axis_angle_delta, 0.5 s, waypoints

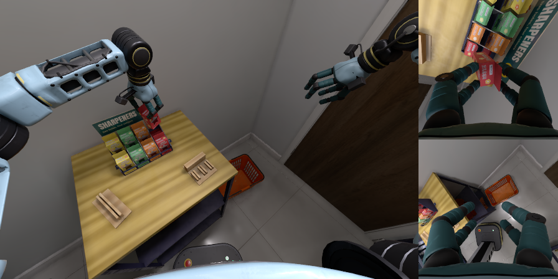R 531 -418 290, 39 25 -88, -14 -93 -33, 44, tips 19 -30 131, 19 30 132, -19 30 131, -19 -30 131. L 581 172 233, 21 19 -96, 53 80 27, 28, tips 19 22 131, 19 -23 131, -19 -22 132, -19 22 131. Base. Camera 131 -10 575, 64 -7 -77, -10 -99 0

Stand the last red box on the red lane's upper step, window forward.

right position: 0.0 0.0 0.0; rotation: -0.55 -0.31 0.77 0.9; gripper: 4.5; thumb: 0.0 -0.1 0.0; index: 0.0 0.1 0.0; middle: 0.0 0.0 0.0; ring: 0.0 -0.1 0.0
left position: 3.0 1.3 -4.4; rotation: 0.30 -0.13 -0.95 24.5; gripper: 1.4; thumb: 0.0 -0.1 0.0; index: 0.0 0.4 -0.1; middle: 0.0 0.4 -0.1; ring: 0.0 -0.3 -0.1
